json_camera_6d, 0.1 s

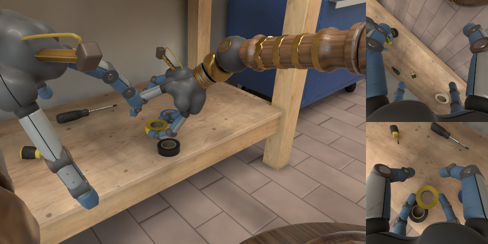R -90 -18 837, -73 47 49, 63 18 76, 85, tips 0 -51 179, 51 0 179, 2 53 179, -52 -2 179. L -166 18 426, 17 62 77, 50 62 -61, 195, tips 0 110 179, 110 0 179, 0 -110 179, -110 0 179. Camera 487, 0 -87 -50
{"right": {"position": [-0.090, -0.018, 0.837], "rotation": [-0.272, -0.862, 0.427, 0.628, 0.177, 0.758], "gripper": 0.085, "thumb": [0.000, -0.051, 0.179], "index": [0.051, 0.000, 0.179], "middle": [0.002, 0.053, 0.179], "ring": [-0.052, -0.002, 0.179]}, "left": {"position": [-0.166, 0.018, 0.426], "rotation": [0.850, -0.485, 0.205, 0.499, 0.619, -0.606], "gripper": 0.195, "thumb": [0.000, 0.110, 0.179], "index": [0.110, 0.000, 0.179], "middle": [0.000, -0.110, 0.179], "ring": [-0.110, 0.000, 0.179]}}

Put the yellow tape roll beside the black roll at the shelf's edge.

{"right": {"position": [-0.044, -0.016, 0.840], "rotation": [-0.345, -0.844, 0.410, 0.580, 0.152, 0.801], "gripper": 0.069, "thumb": [0.000, -0.051, 0.179], "index": [0.051, 0.000, 0.179], "middle": [-0.003, 0.043, 0.176], "ring": [-0.044, 0.003, 0.177]}, "left": {"position": [-0.166, 0.018, 0.426], "rotation": [0.851, -0.484, 0.205, 0.499, 0.620, -0.606], "gripper": 0.195, "thumb": [0.000, 0.110, 0.179], "index": [0.110, 0.000, 0.179], "middle": [0.000, -0.110, 0.179], "ring": [-0.110, 0.000, 0.179]}}
